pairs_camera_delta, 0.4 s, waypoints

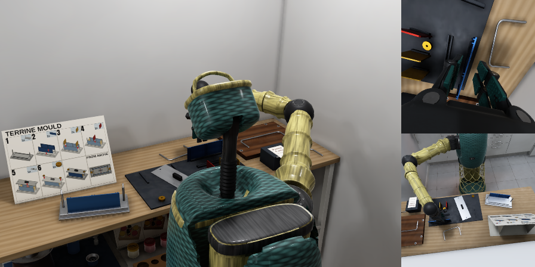R -4 13 2172, -2 90 43, -47 -39 79, 35. Base. Camera 1073, 1 -90 -43

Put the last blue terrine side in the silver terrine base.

position x=-1 y=+54 z=+25 rotation rx=+0.0 ry=-0.5 rz=-0.2 | base forward=+0 left=+0 turn_left=+0.0
